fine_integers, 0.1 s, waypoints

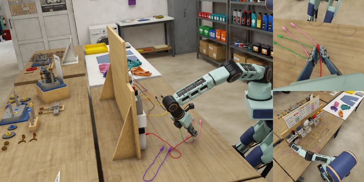R 420 310 55, -37 -43 -82, -76 65 0, 10. Base. Camera 366 1752 855, 22 -91 -34, -97 -20 -10
41961,31025,5522,10794,-23324,3359,1049,0,0,0

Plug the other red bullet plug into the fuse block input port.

42088,30958,6666,11819,-22893,3690,0,4,3,-2
